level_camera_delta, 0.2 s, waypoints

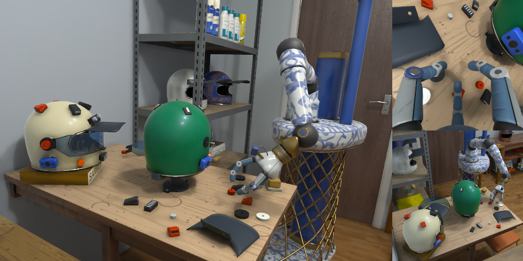R 157 348 809, -70 71 6, 7 -2 100, 48, tips 0 -32 147, 28 16 147, -27 16 146. Base. Camera 429, 1 21 98, 100 -5 0

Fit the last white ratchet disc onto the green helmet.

R520506486495506474501t500500500i499500500m500500500 B500500500
